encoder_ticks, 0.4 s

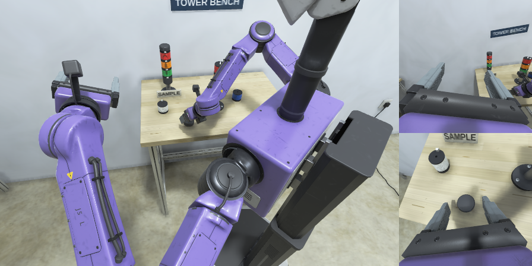R joints 116 13 65 121 39 98 95, 445 -21 907, 60 -17 -78, -27 -96 0, 76. L joints 108 113 111 131 -39 -44 156, 424 329 1259, 83 -55 -7, -54 -77 -34, 94. Torso joints 689. Base. Camera -62 479 1541, 46 -52 -72, -72 -69 3
3367,2201,2787,3423,2490,3167,3129,76,3274,3333,3306,3533,1603,1549,3819,94,689,0,0,2048

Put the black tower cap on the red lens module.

3326,2194,2751,3398,2450,3138,3151,76,3274,3333,3306,3533,1603,1549,3818,94,689,0,0,2048
